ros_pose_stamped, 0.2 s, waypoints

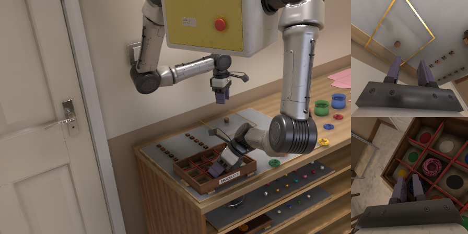R -36 36 56, -47 54 -70, 87 40 -28, 18. L 329 234 150, 0 0 -100, -98 -21 0, 40. Base. Camera -1022 -697 864, 67 60 -43, 63 -77 -11
right_pose: {position: {x: -0.0359, y: 0.0363, z: 0.0558}, orientation: {x: -0.541, y: -0.747, z: -0.087, w: 0.375}}
right_gripper: {position: 0.0177}
left_pose: {position: {x: 0.3294, y: 0.2345, z: 0.1497}, orientation: {x: 0.779, y: -0.627, z: -0.001, w: 0.001}}
left_gripper: {position: 0.0400}
base: {forward: 0.0000, left: 0.0000, turn_left: 0.000}

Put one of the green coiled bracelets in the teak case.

right_pose: {position: {x: -0.0234, y: 0.0255, z: 0.0925}, orientation: {x: -0.540, y: -0.751, z: -0.095, w: 0.368}}
left_pose: {position: {x: 0.3293, y: 0.2344, z: 0.1498}, orientation: {x: 0.779, y: -0.627, z: -0.001, w: 0.001}}
base: {forward: -0.0001, left: 0.0001, turn_left: 0.000}
